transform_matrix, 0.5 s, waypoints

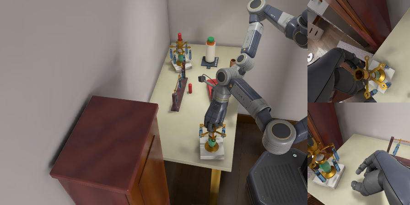R 473 -102 141, 10 62 -78, 99 -15 0, 9, tips 15 30 125, 15 64 125, 6 44 74, -10 40 66, -21 39 60. L 536 47 205, -13 -16 -98, -61 -77 20, 24, tips 16 -28 124, 24 -66 125, 5 -68 125, -10 -40 58, -21 -40 52. Base. Camera 724 829 1215, 5 -68 -73, -99 5 -11
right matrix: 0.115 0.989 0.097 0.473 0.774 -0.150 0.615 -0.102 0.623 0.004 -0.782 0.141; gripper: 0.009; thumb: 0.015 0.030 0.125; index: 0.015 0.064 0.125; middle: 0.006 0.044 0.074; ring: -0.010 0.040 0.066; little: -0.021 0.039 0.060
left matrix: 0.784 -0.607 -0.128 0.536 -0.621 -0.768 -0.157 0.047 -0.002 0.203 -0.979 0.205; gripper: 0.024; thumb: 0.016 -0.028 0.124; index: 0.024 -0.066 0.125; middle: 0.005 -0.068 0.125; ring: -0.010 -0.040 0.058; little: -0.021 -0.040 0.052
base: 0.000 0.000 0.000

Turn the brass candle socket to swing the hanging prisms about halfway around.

right matrix: 0.115 0.989 0.097 0.473 0.774 -0.150 0.615 -0.102 0.622 0.004 -0.783 0.142; thumb: 0.015 0.030 0.124; middle: 0.006 0.044 0.075
left matrix: 0.534 -0.827 -0.177 0.536 -0.845 -0.522 -0.114 0.048 0.002 0.210 -0.978 0.206; gripper: 0.008; thumb: 0.017 -0.059 0.111; index: 0.022 -0.051 0.120; middle: 0.005 -0.053 0.119; ring: -0.011 -0.042 0.057; little: -0.021 -0.041 0.051
